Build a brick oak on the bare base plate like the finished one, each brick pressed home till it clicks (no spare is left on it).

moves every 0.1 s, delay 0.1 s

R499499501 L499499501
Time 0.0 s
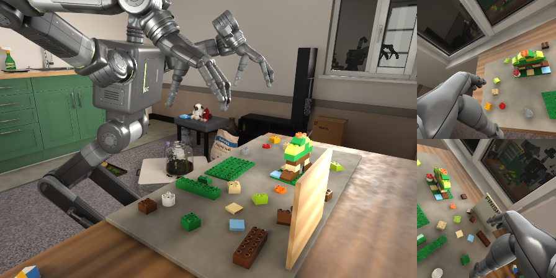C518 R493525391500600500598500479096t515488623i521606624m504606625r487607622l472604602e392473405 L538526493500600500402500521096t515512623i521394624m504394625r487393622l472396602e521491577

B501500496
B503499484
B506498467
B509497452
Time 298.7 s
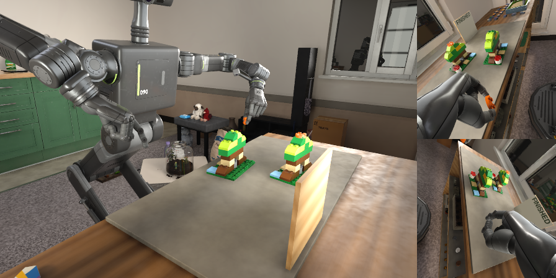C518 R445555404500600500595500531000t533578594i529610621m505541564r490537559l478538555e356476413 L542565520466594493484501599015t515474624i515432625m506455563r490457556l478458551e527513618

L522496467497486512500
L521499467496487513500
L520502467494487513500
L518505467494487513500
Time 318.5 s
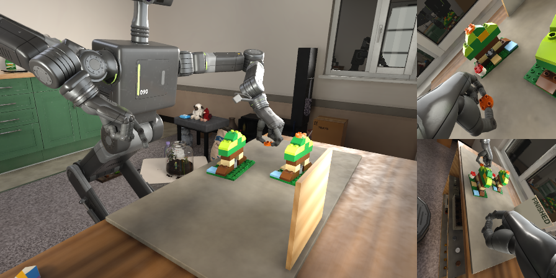C518 R445555404500600500595500531000t533578594i529610621m505541564r490537559l478538555e355476413 L552578481500600500433500574016t517475607i517433608m506456565r490459558l479458553e552509574

L475474478500495500500e505485470
L475473479500494500500e503484468
L476471479500493500500e502484468
L476471480500493500500e500483466
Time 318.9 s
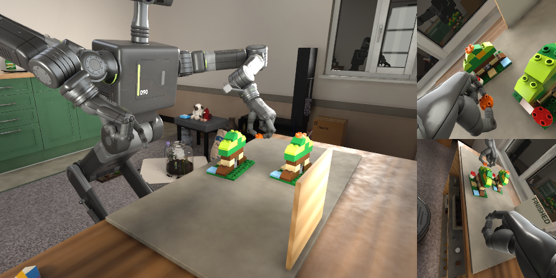C518 R445555404500600500595500531000t533578594i529610621m505541564r490537559l478538555e355476413 L542567472500600500427500568016t517475607i517433608m506456565r490459558l479458553e553503562

L476472480500493500500e499483467
L475473479500494500500e496482464
L472478478500494500500e494485460
L470482477500495500500e492486459
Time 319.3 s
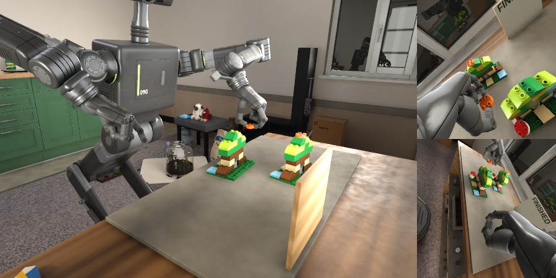C518 R445556403500600500595500531000t533578594i529610621m505541564r490537559l478538555e355476413 L532557463500600500421500561016t517475607i517433608m506456565r490459558l479458553e552496547

L470486477500495500500
L473493479500496500500
L477500483500497500500
L486505491
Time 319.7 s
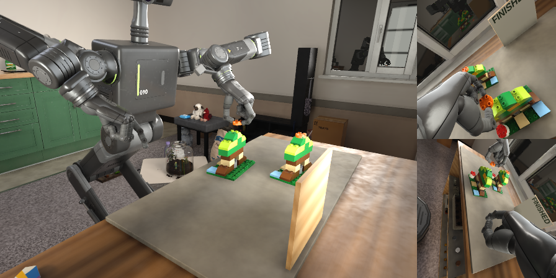C518 R445556403500600500595500531000t533578594i529610621m505541564r490537559l478538555e356476413 L521554454500600500418500557016t517475607i517433608m506456565r490459558l479458553e547494531

L494506497
L499505501
L500502501
L500500501499500500500
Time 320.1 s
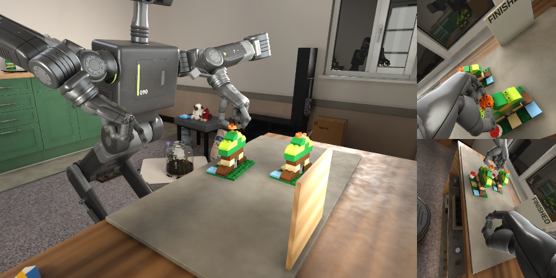C518 R445556404500600500595500531000t533578594i529610621m505541564r490537559l478538555e356476413 L519556453500600500417500556016t517475607i517433608m506456565r490459558l479458553e547495529

hold
hold
hold
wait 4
L501500500501499504500
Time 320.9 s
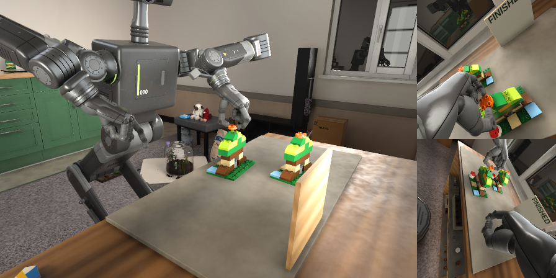C518 R445556403500600500595500531000t533578594i529610621m505541564r490537559l478538555e356476413 L519556453500600500417500556016t517475607i517433608m506456565r490459558l479458553e547495529

L501501500502499508500
L501502500
L501503501
L500503501
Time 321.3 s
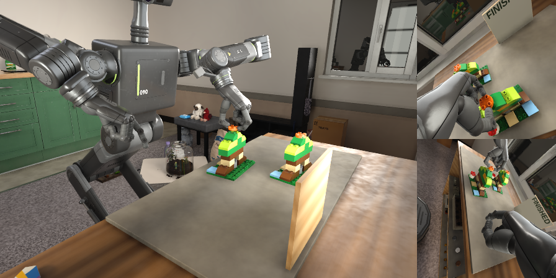C518 R445556404500600500595500531000t533578594i529610621m505541564r490537559l478538555e356476413 L519558453493600501417493555016t517475607i517433608m506456565r490459558l479458553e548497530

L499504501
L499504501
L500504502
L500505502
